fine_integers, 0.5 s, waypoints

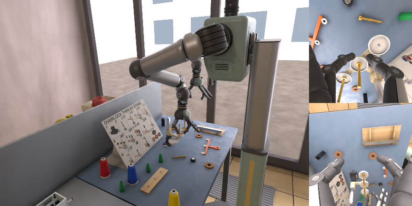R 324 -303 247, 0 0 -100, -100 0 0, 69, tips 0 -44 145, 23 103 129, 0 43 147, -23 100 132. L 285 41 133, 2 4 -100, 80 60 5, 22, tips 0 21 145, 23 -99 132, 0 -19 146, -23 -103 129. Base. Camera -169 1039 701, 51 -80 -33, -85 -52 -5
32366,-30299,24689,22201,-22179,-29,6923,0,-4442,14483,2303,10253,12930,0,4251,14669,-2303,9985,13163,28538,4149,13347,13973,28103,783,2198,0,2091,14454,2303,-9924,13215,0,-1877,14645,-2303,-10274,12910,0,0,0

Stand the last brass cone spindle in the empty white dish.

32373,-30297,24685,22200,-22175,-19,6916,0,-4404,14483,2303,10200,12959,0,4256,14670,-2303,10306,12853,25217,1979,10303,21765,22749,1198,2178,0,2107,14448,2303,-10379,12783,0,-1890,14640,-2303,-10179,12948,-2,3,2
